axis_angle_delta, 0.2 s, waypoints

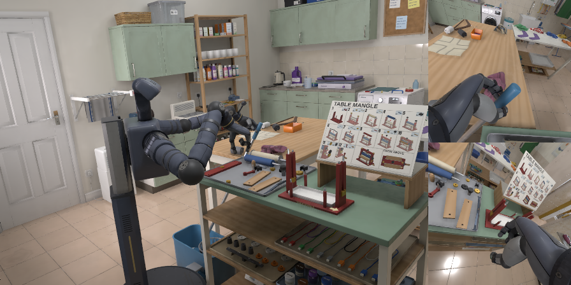R 410 -346 264, 0 0 -100, 100 0 0, 25, tips 15 19 124, 15 74 126, 6 44 74, -10 40 66, -21 39 60. L 787 333 160, 41 -58 -71, -71 -69 15, 22, tips 15 -27 124, 24 -64 125, 6 -65 125, -10 -41 57, -21 -40 52. Base. Camera -105 -1706 701, 27 93 -26, 95 -30 -8

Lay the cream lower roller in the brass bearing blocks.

right position: 0.0 0.0 -0.1; rotation: -0.19 -0.98 -0.05 0.5; gripper: 2.5; thumb: 0.0 0.0 0.0; index: 0.0 -0.1 0.0; middle: 0.0 0.0 -0.1; ring: 0.0 0.0 -0.1; little: 0.0 0.0 0.0
left position: -1.6 1.6 1.0; rotation: 0.47 0.87 -0.10 1.3; gripper: 0.8; thumb: 0.1 -0.9 -0.2; index: -0.1 0.5 -0.2; middle: 0.0 0.4 -0.1; ring: 0.0 0.0 0.0; little: 0.1 0.1 0.0
base: 0.0 0.0 0.0
